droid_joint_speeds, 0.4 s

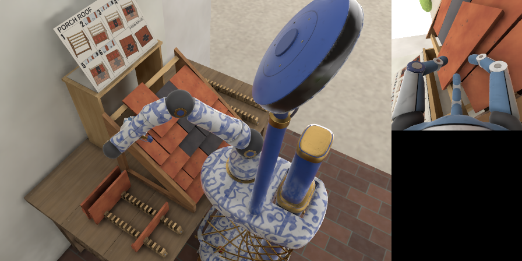R joints -31 43 8 91 -62 93 -5, 529 80 1061, 22 -90 -38, 48 44 -76, 44, tips 0 -28 146, 29 17 147, -25 14 147. Torso joints 570. Base. Camera -190 770 2173, 34 -53 -78, -85 -53 -1

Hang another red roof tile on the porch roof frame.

[-0.03, -0.36, 0.09, 0.17, 0.39, 0.09, 0.22, 0.72, 0.000, 0.000, 0.000, -0.003, -0.003, -0.001, 0.001, 0.001, 0.000, 0.000, 0.000, 0.000, 0.000]
